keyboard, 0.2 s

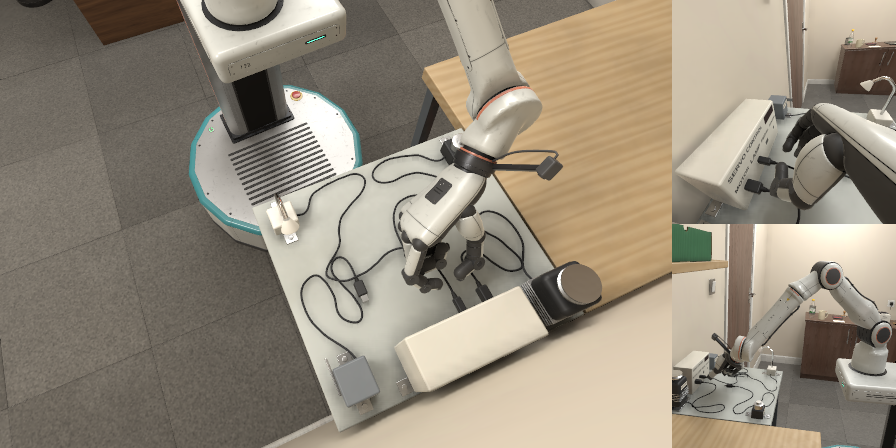R 185 674 171, 24 78 -58, -93 1 -37, 10, tips 24 43 155, 25 88 157, 9 62 105, -14 57 93, -30 55 84. Base. Camera 1537, 0 92 38, 100 0 0

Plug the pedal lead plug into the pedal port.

> a31 r7 w12 i3 j1 x2 thumb 0 1 0
